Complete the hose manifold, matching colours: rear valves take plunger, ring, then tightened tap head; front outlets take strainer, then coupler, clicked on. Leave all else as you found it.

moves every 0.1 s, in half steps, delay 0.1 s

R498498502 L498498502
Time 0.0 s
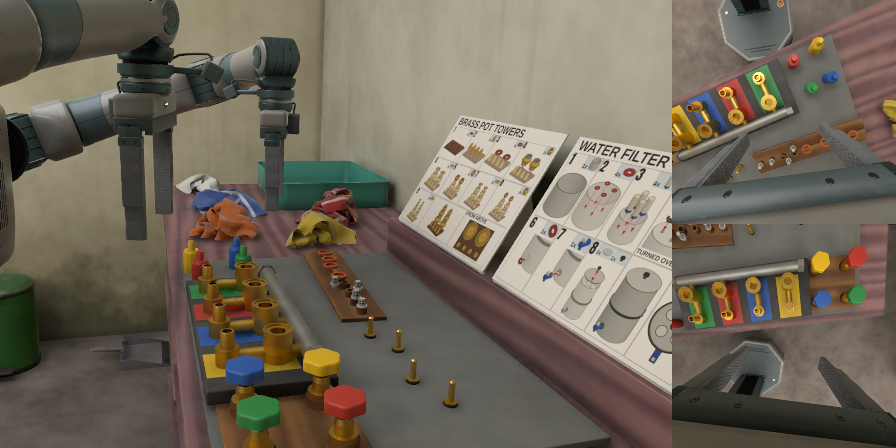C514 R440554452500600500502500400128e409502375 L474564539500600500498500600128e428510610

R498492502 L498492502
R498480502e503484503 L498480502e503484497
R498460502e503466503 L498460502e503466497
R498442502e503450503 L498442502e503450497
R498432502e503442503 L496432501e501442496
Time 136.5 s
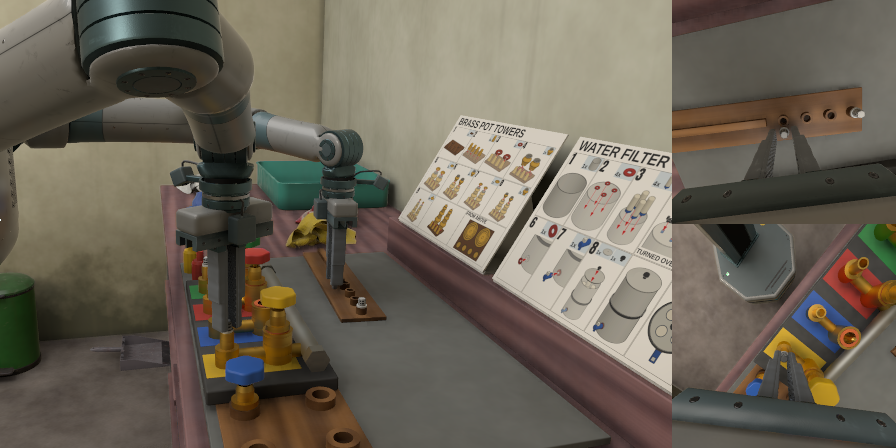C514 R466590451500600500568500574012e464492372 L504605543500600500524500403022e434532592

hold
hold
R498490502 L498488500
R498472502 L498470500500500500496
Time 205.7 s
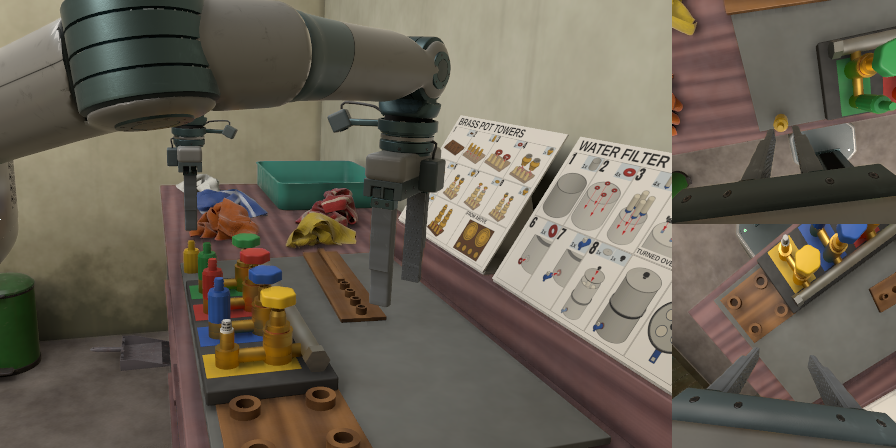C514 R522567430500600500547500588090e464499368 L426587568500600500524500403032e379520638

hold
R498498500
hold
hold
hold
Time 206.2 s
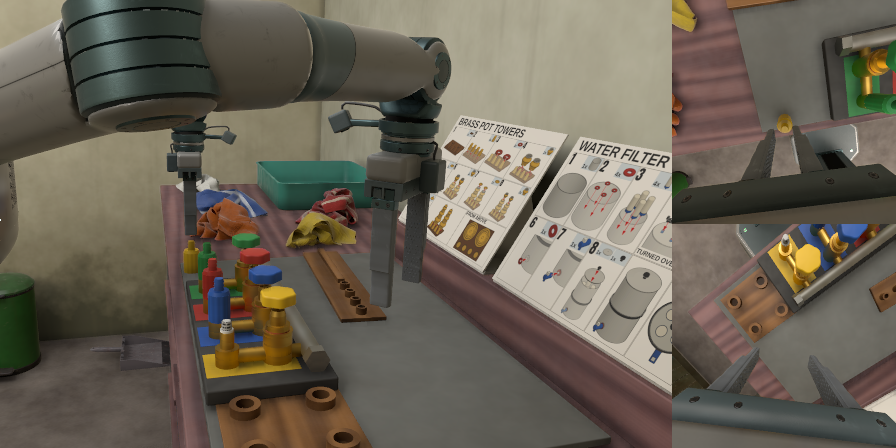C514 R522567430499600500547500588090e464499368 L426589569500600500524500403032e378521639

hold
hold
L500500498
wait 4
L496502499
L498508500
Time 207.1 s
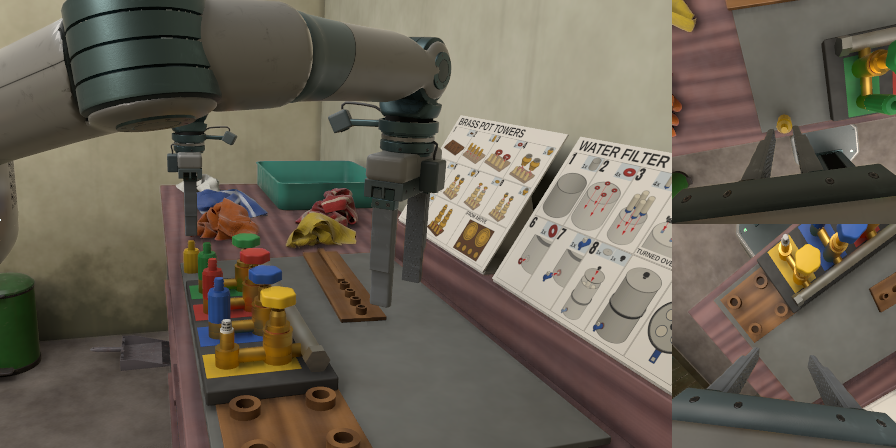C514 R522567430499600500547500588090e464499368 L426589569500600500524500403032e378521638

L498520500
L498532500
L498540500
L498540500
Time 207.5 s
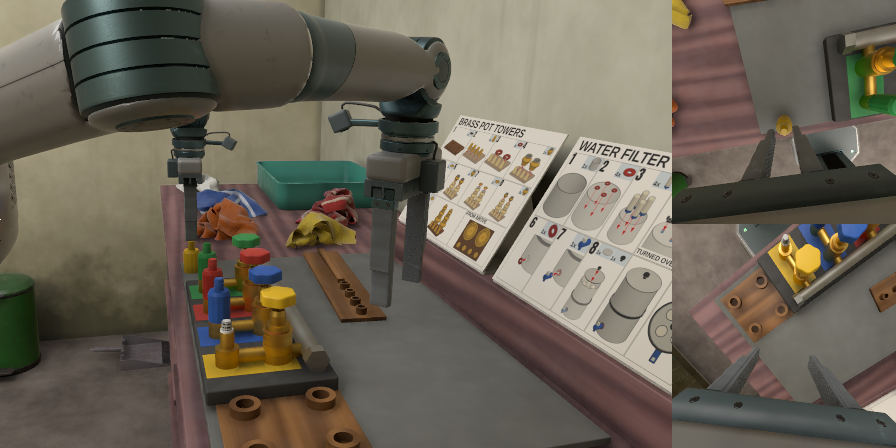C514 R522567430499600500547500588090e464499368 L426594569500600500524500403032e379524639

L498532500
L498520500
hold
hold
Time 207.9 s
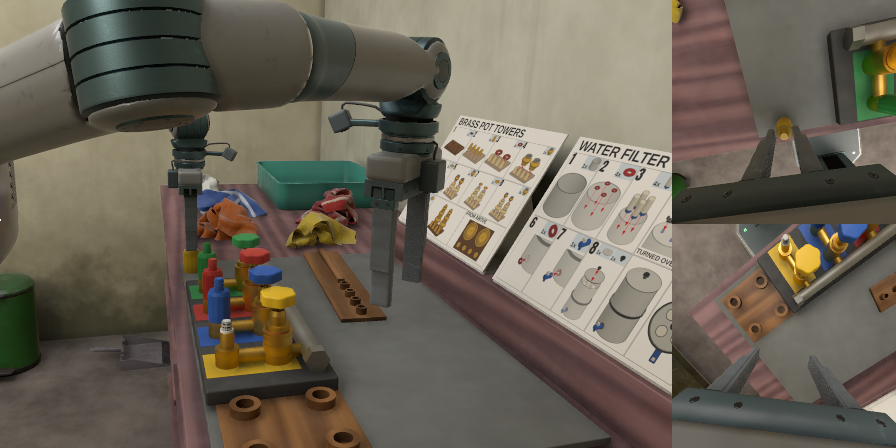C514 R522567430499600500547500588090e464499368 L426598569500600500524500403032e379526639

hold
hold
L498498500500500500468
hold
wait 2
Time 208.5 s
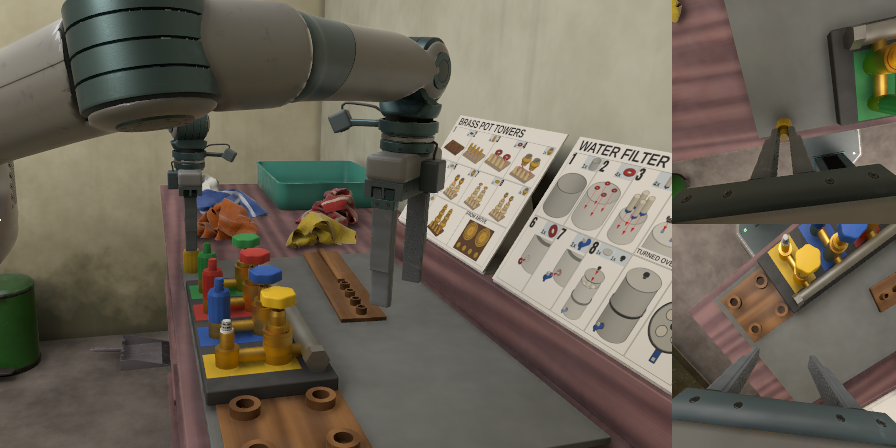C514 R522567430499600500547500588090e464499368 L426598569500600500524500403013e379526639

L498490498
L498472498
L501448488
L506428471
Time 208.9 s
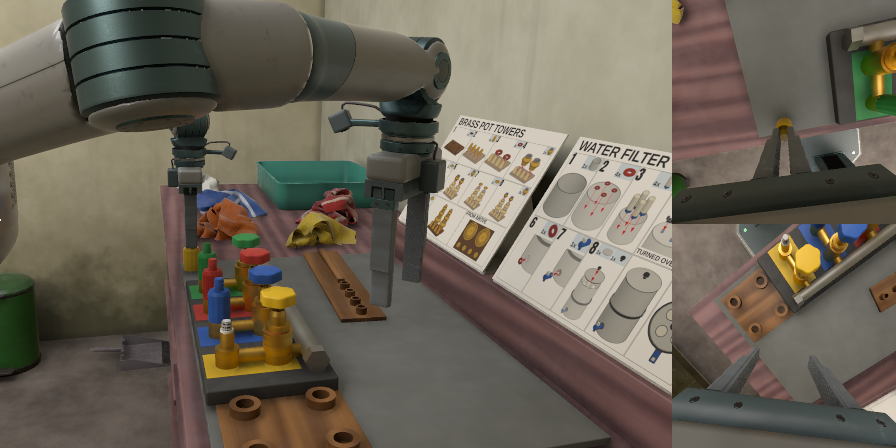C514 R522567430499600500547500588090e464499368 L426595568500600500524500403013e379525638

L516416446e559446472
L524412421
L530412402
L532414390
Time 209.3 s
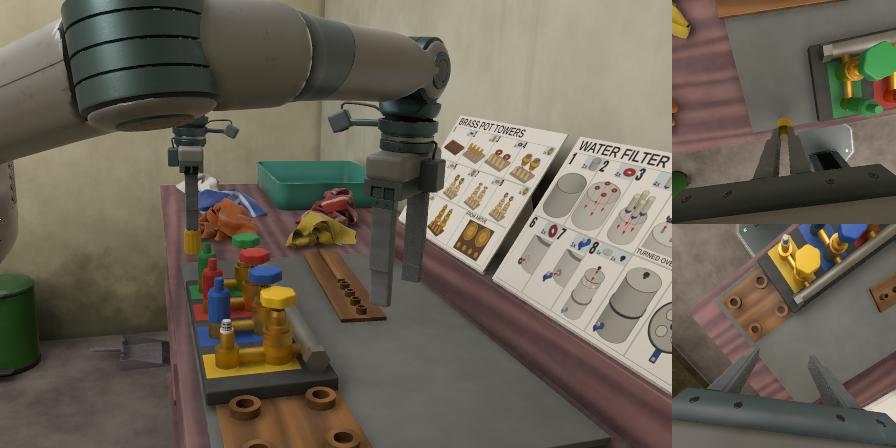C514 R522567430499600500547500588090e464499368 L430581558500600500524500403013e391516633

L533420387
L534424385498500500500e603438412
L532432384e596440409
L534438385e589444405
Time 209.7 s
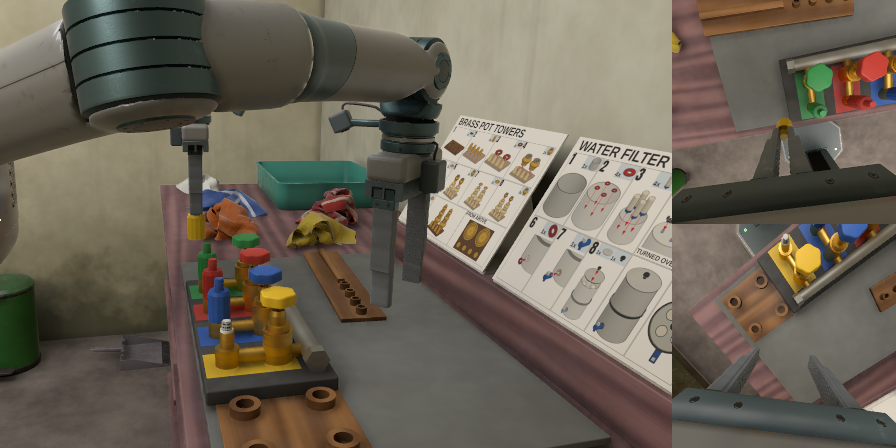C514 R523567430499600500547500588090e464499368 L436569540500600501524501403013e408505619

L534448385
L534458385
L534468385
L533476387
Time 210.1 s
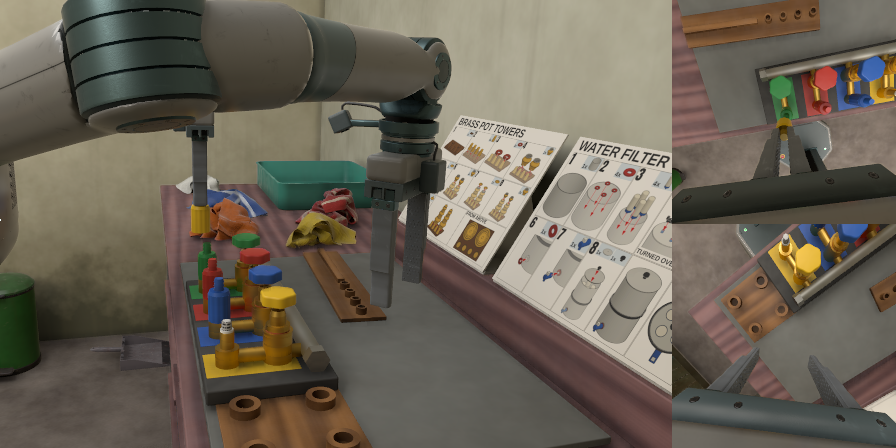C514 R523567430499600500547500588090e464499368 L442562521500600500524500403013e422498603

L533484387e565478393
L533490387
L533496387
L533500387
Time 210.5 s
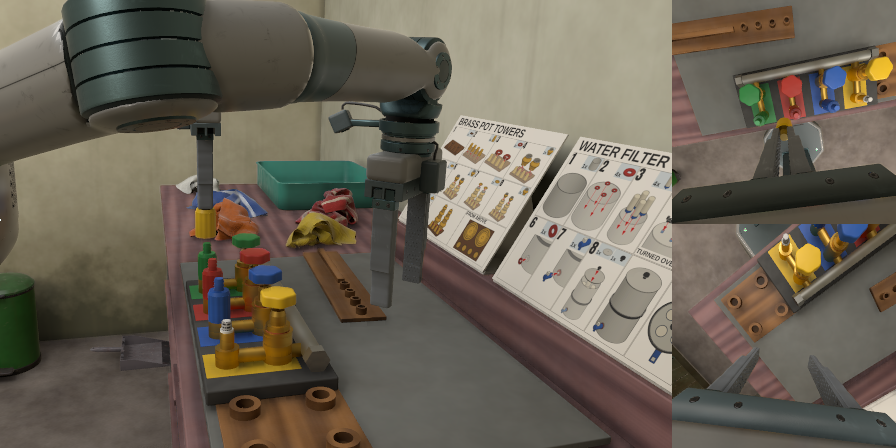C514 R523567430499600500547500588090e464499368 L448560503499600500524501403013e432495586

L533504387
L533508387e543504389
L534512385e537504387
L534514385
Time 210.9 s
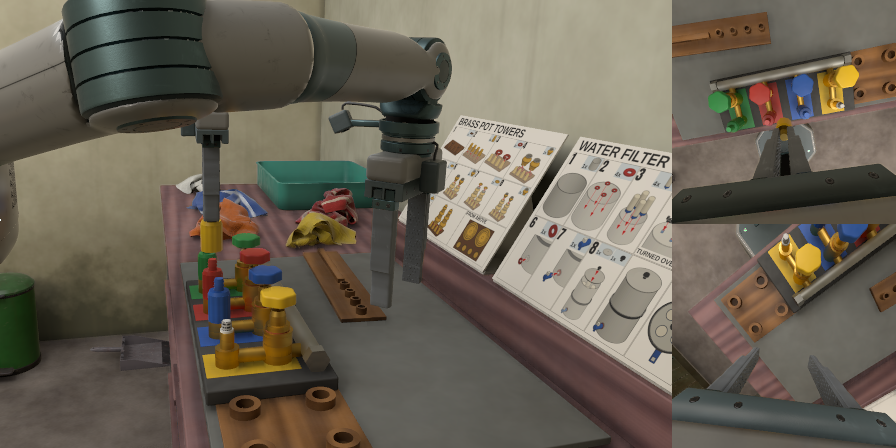C514 R523567430499600500547500588090e464499368 L455561485499600500524500403013e440495568

L533518387
L533522387
L533526388
L532530390e516526389
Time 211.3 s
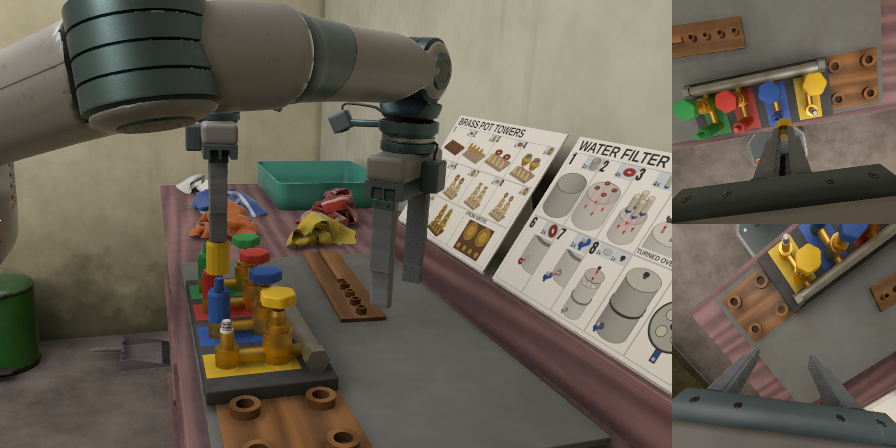C514 R523567430499600500547500588090e464499368 L461565466499600500524501403013e444498550

L529532404e512526400
L523534423e508526418
L516534448e505522442
L506528471e503518466
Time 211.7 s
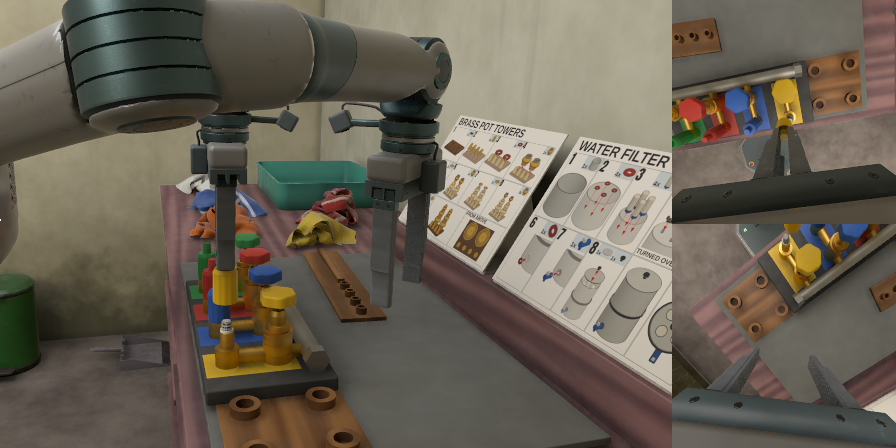C514 R523567430499600500547500588090e464499368 L465571453499600500524501403013e446501536

L501520486e503516484
hold
L498504500
hold
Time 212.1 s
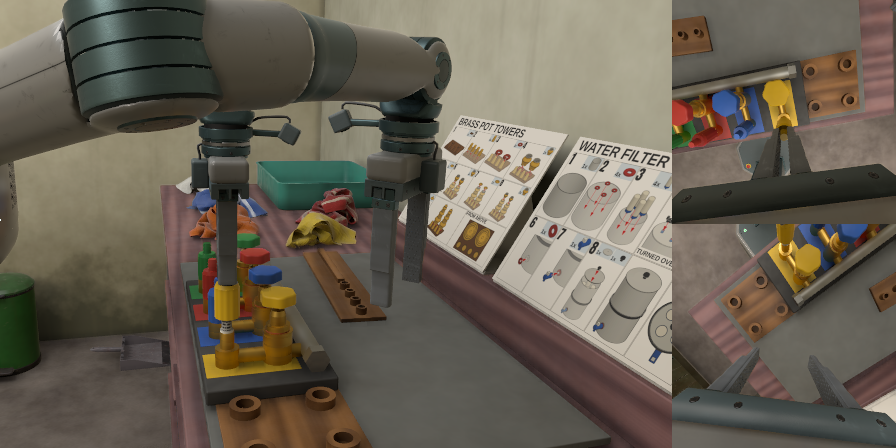C514 R523567430499600500547500588090e464498368 L466573451500600500524500403013e447503534

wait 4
L497496503
hold
hold
L495498503
hold
hold
hold
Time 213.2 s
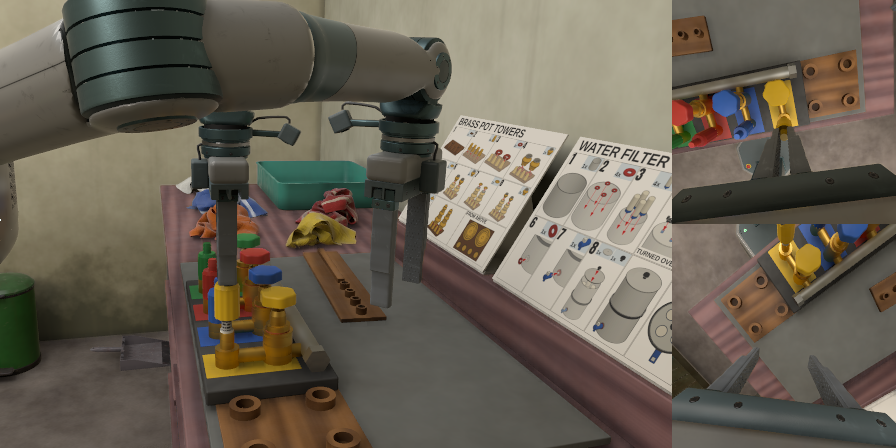C514 R523567430499600500547500588090e464498368 L466573451500600500524500403013e447503534

L498500502
L498506502
L498516502
L498528502
L498538502
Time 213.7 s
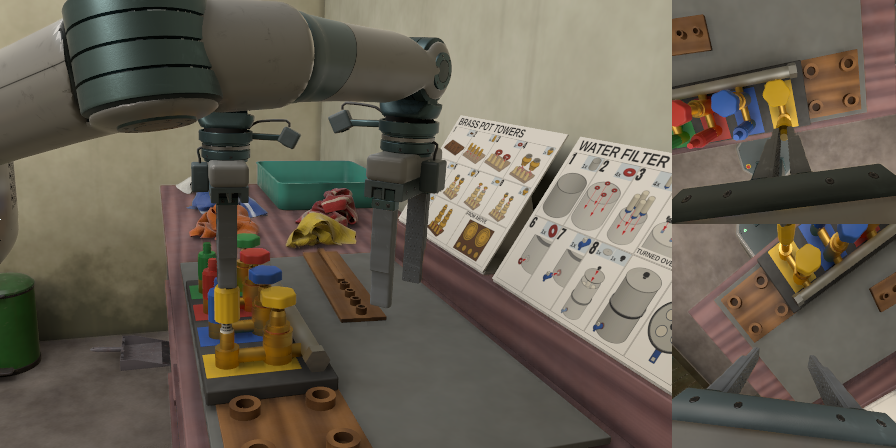C514 R523567430499600500547500588090e464498368 L466576451500600500524500403013e447504534

L496544501
L496542501
L498536502
L498526502
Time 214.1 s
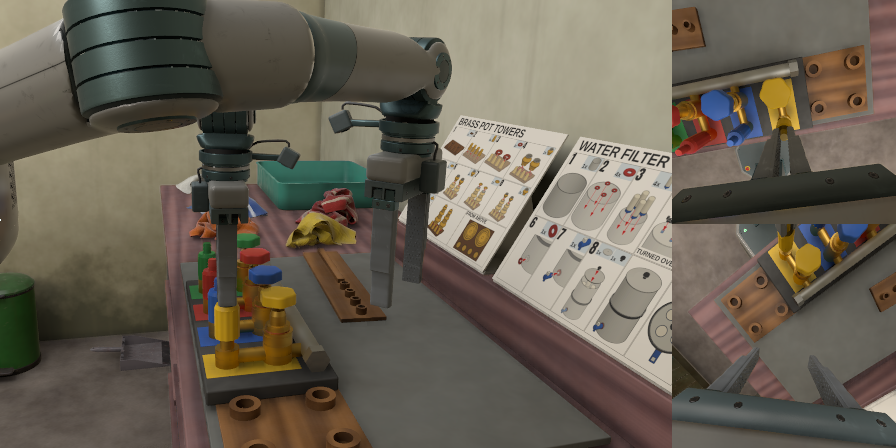C514 R523567430499600500547500588090e464498368 L466582451500600500524500403013e448508534

L498516502
hold
hold
hold
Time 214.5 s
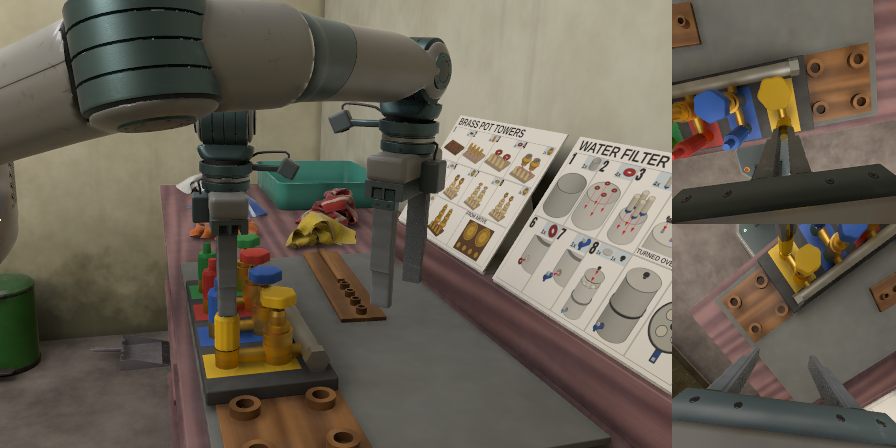C514 R523567430499600500547500588090e464498368 L466585451500600500524500403013e448510534

hold
L498504502
L498508502
L498518502
L498528502
L498538502e503522497
L498544502e503524495
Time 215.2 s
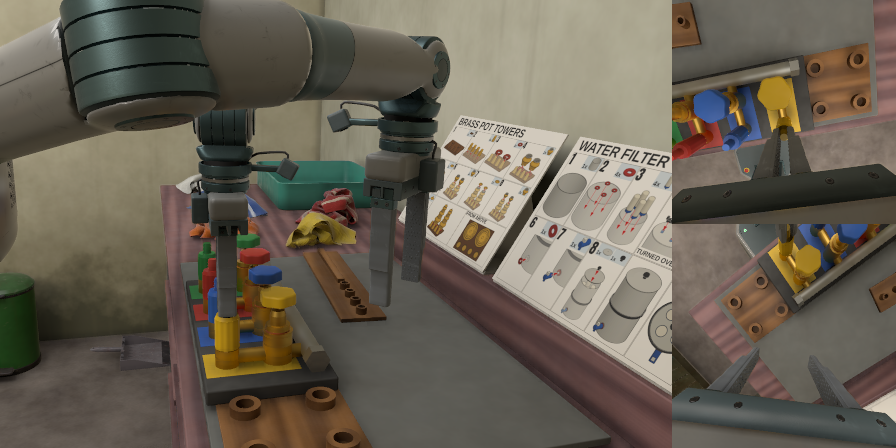C514 R522567430500600500547500588090e464498368 L466585451501600500524499403013e448510534

L498548502e503524495
L498548502
hold
hold
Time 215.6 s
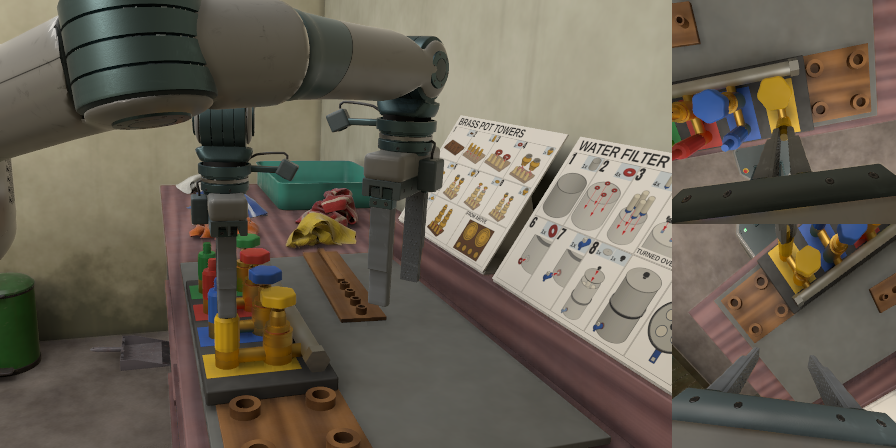C514 R522567430500600500547500588090e465499368 L466585451501600499524499403013e448510534

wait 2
L498530502
L498518502
L498506502
L498496502
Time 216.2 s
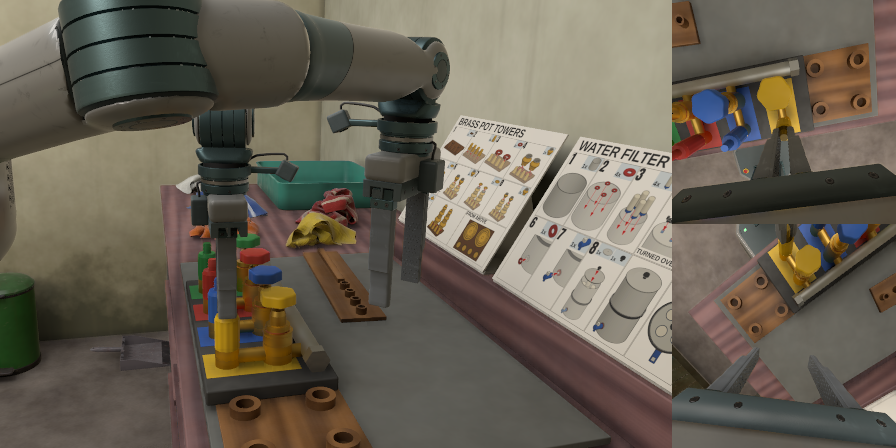C514 R522567430500600500547500588090e465499368 L466586451501600499524499403013e448510534

L498494502
hold
L498492502
hold
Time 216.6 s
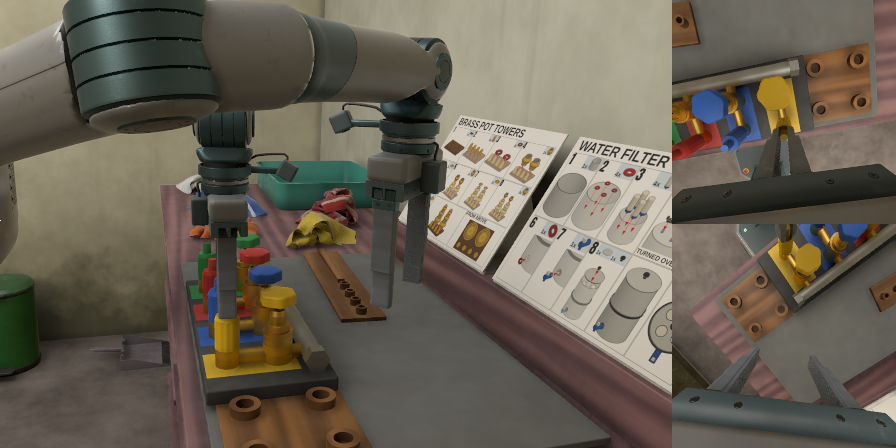C514 R523567430499600500547500588090e464499368 L466586451501600499524499403013e448510535

hold
L498492502502500500515
hold
hold
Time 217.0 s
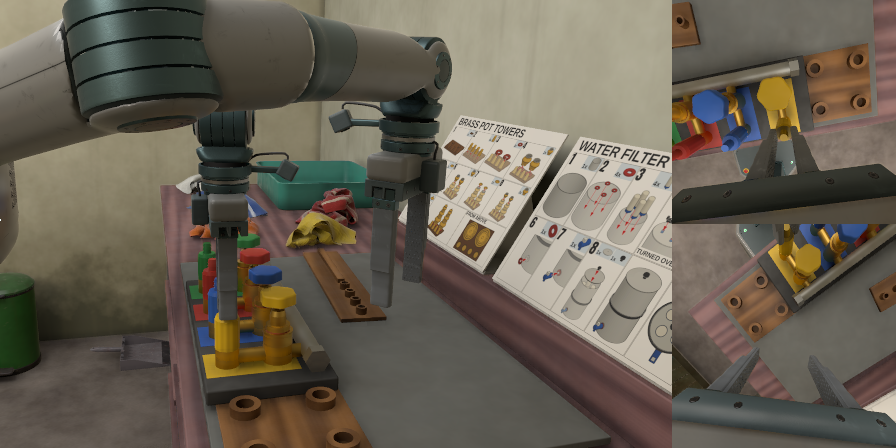C514 R523567430499600500547500588090e464498368 L466585451501600500524500403028e448509534

hold
hold
L495486503
L493472503
L485452511
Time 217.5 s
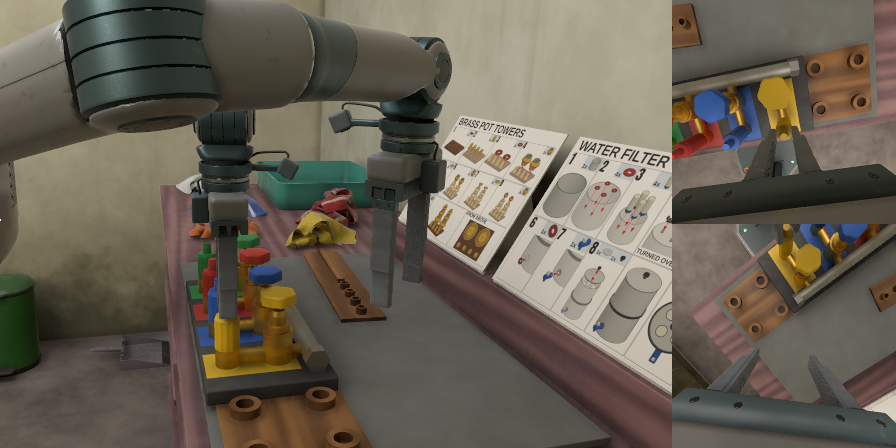C514 R523567430499600500547500588090e464498368 L466584451500600500524500403028e448508534

L473438519
L456428531e490454535
L441424542500500500540e488448546
L432428548500500500540e486450554
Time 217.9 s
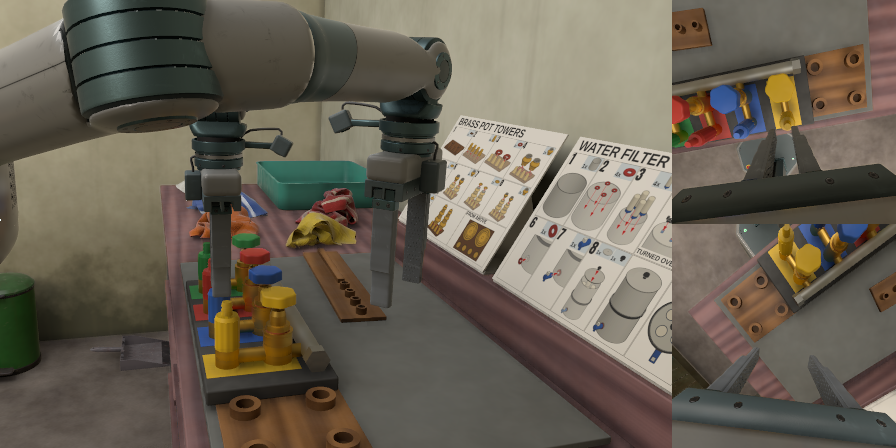C514 R523567430499600500547500588090e464498368 L462574454501600500524500403028e446501539

L427434553500500502540e486456554
L427448551500500502528e486464552
L430464550
L440484542
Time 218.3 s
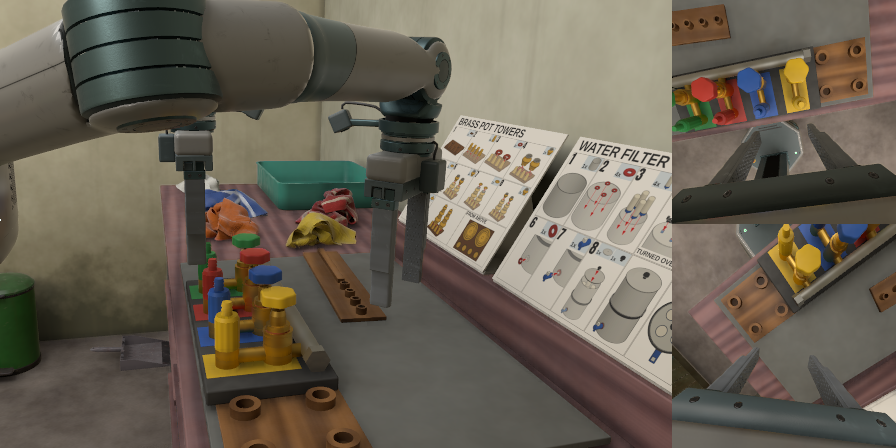C514 R522567430499600500547500588090e464499368 L450565462501600500524499403090e444494548

L454504533
L471518522
L483524513
hold
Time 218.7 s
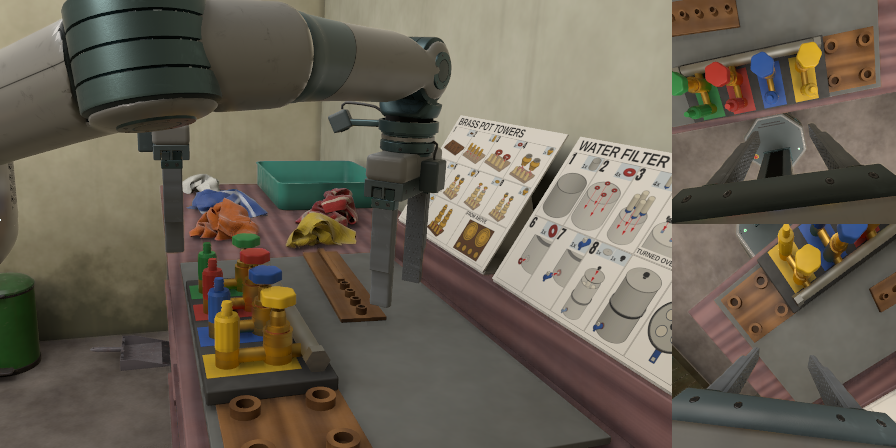C514 R522567430499600500547500588090e464499368 L444565467500600500524500403090e443495552

L495510503
hold
hold
hold
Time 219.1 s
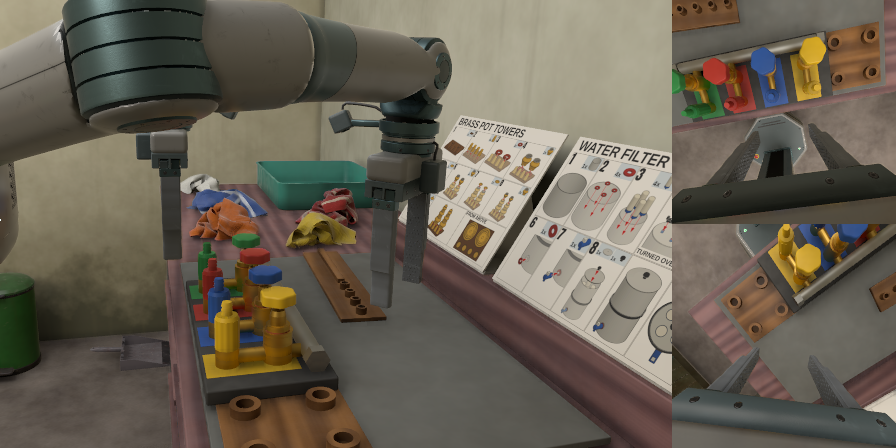C514 R523567430499600500547500588090e464499368 L443567467500600500524500403090e444496552

hold
hold
hold
hold
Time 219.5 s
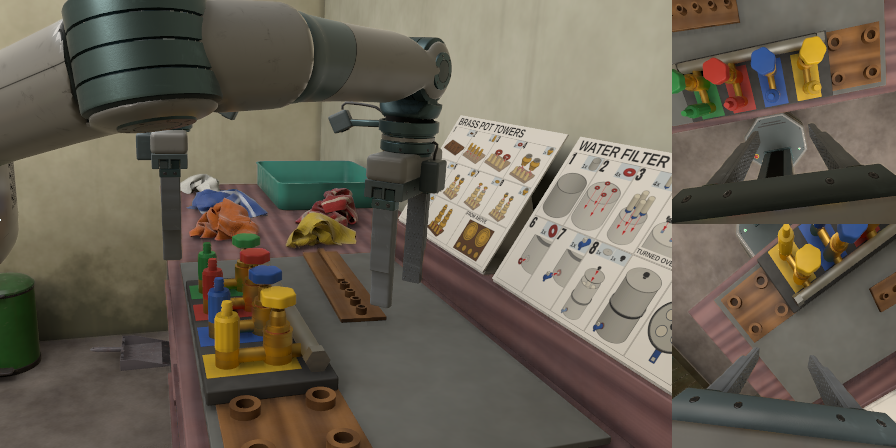C514 R523567430499600500547500588090e464499368 L443567467500600500524500403090e444496552

hold
hold
hold
hold
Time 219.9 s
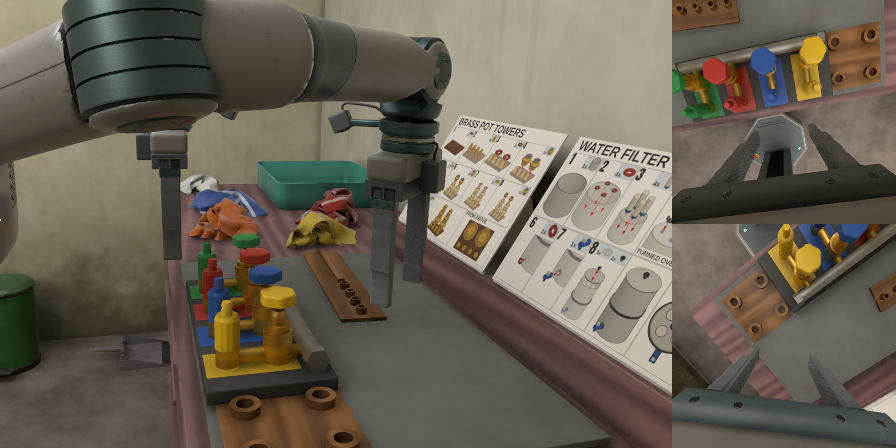C514 R523567430499600500547500588090e464499368 L443567467500600500524500403090e444496552

done
